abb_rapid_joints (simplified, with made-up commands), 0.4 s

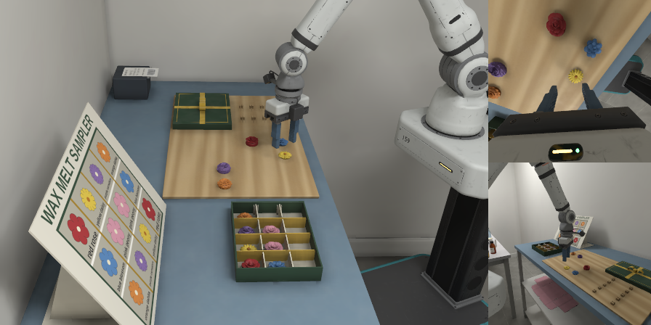R joints 17 31 117 1 32 59, 505 -131 68, 0 1 -100, -97 -24 0, 48. Torso joints 534. Base. Camera 1107 925 721, -36 -78 -51, -92 40 4
MoveAbsJ [16.7,31.0,117.4,0.7,31.7,58.6], v10, fine, tool0;
g_MoveTo 48.5;
Set_torso [534.1];
Set_base [0.0,0.0,0.0];

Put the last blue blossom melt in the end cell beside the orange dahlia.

MoveAbsJ [23.9,30.8,119.6,-0.2,29.9,55.0], v200, fine, tool0;
Set_base [-0.1,0.0,0.0];
